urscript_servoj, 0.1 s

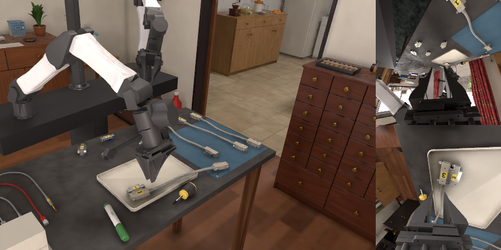R joints 11 52 66 42 87 -63, 593 -226 59, 32 11 -94, -92 28 -28, 26. L joints 37 -14 128 28 74 -11, 294 77 196, 32 -58 -75, 82 57 -10, 25. Camera 1087 -762 617, -51 73 -46, 79 60 8
servoj([0.1962, 0.9101, 1.1537, 0.7331, 1.5236, -1.1010]) # right
rq_move(167) # right
servoj([0.6375, -0.2457, 2.2297, 0.4823, 1.2874, -0.1855]) # left
rq_move(169) # left

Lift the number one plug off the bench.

servoj([0.1933, 0.8784, 1.1516, 0.7547, 1.5236, -1.1010]) # right
servoj([0.6038, -0.0847, 2.1239, 0.5959, 1.3597, -0.0553]) # left
